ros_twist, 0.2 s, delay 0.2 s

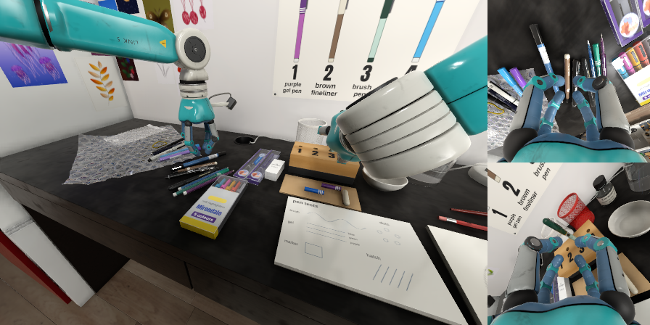R 521 -150 126, 90 -24 -36, -34 13 -93, 30, tips 0 -22 123, 22 0 123, 0 22 123, -21 0 123. L 561 171 59, -1 0 -100, -23 -97 0, 23, tips 0 18 123, 18 0 123, 0 -18 123, -18 0 123. Camera 167 11 253, 86 11 -50, 12 -99 0

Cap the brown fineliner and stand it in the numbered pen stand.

right_twist: {linear: {x: -0.034, y: -0.012, z: -0.041}, angular: {x: 1.30, y: 0.41, z: -0.84}}
right_gripper: {position: 0.031}
right_thumb: {thumb_x: 0.000, thumb_y: 0.000, thumb_z: 0.000}
right_index: {index_x: 0.005, index_y: 0.000, index_z: 0.001}
right_middle: {middle_x: 0.000, middle_y: 0.000, middle_z: 0.000}
right_ring: {ring_x: 0.000, ring_y: 0.000, ring_z: 0.000}
left_twist: {linear: {x: 0.000, y: 0.000, z: 0.000}, angular: {x: 0.00, y: 0.00, z: 0.00}}
left_gripper: {position: 0.023}
left_thumb: {thumb_x: 0.000, thumb_y: 0.000, thumb_z: 0.000}
left_index: {index_x: 0.000, index_y: 0.000, index_z: 0.000}
left_middle: {middle_x: 0.000, middle_y: 0.000, middle_z: 0.000}
left_ring: {ring_x: 0.000, ring_y: 0.000, ring_z: 0.000}
